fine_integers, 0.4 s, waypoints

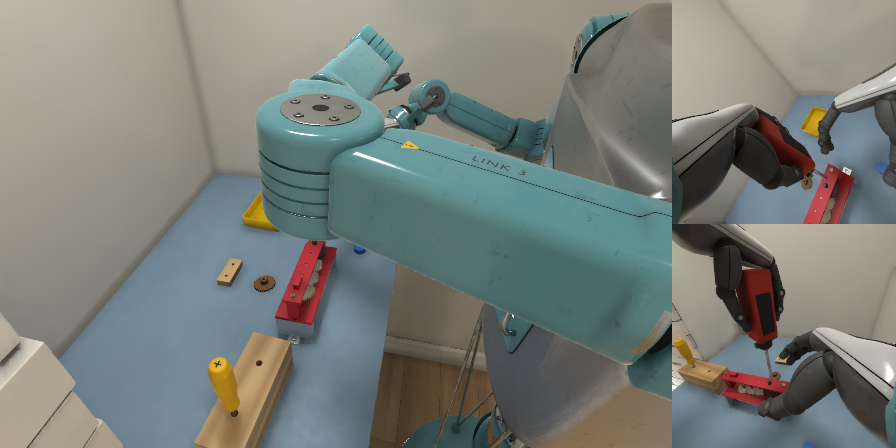R 407 -223 229, 2 74 -68, 100 2 5, 70, tips 15 4 125, 24 89 125, 7 89 125. L 462 -175 298, 3 -3 -100, -91 41 -4, 36, tips 15 -18 124, 24 -68 126, 6 -68 126. Base. Camera 254 418 657, 22 -74 -63, -96 -29 0
40745,-22291,22852,-17039,-17801,-7986,7035,1529,377,12465,2407,8874,12522,670,8950,12542,46238,-17463,29844,-16964,26345,-673,3560,1483,-1757,12401,2436,-6826,12555,620,-6809,12559,0,0,0

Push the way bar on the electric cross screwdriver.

40492,-23715,21005,-18757,-19919,-5398,7073,1535,443,12465,2402,8879,12509,674,8944,12546,47563,-19095,28007,-15263,27385,-909,2073,1698,-5036,11427,2166,-4903,11913,534,-4921,11716,3,1,-5
